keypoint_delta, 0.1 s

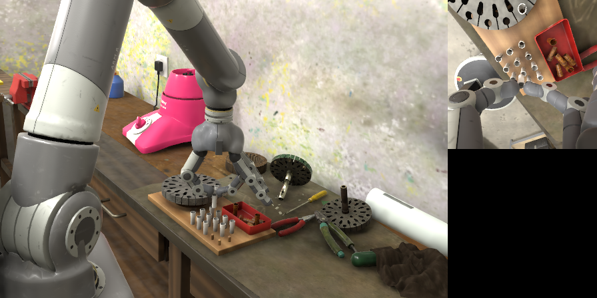R 5 509 1059, 0 100 0, 100 0 5, 5, tips 0 -17 158, 30 113 166, 0 12 160, -30 113 167. Camera 611, 2 35 94, 100 -5 0

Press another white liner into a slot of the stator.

R503494549505500497494500504t500505497i500492505m500492496r500496503
